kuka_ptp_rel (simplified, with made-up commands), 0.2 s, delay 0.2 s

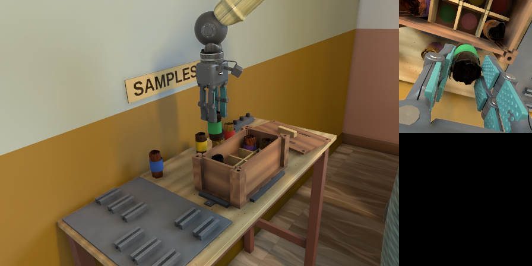R joints 152 9 23 108 -24 -51 30, 684 -89 203, 1 0 -100, -5 100 0, 38. Torso joints 504. Camera 125 539 507, 65 -65 -40, -73 -68 -6

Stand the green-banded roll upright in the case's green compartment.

PTP_REL {A1 1.13, A2 1.43, A3 -1.63, A4 2.66, A5 -1.21, A6 1.34, A7 -0.37}
GRIP(34.8)
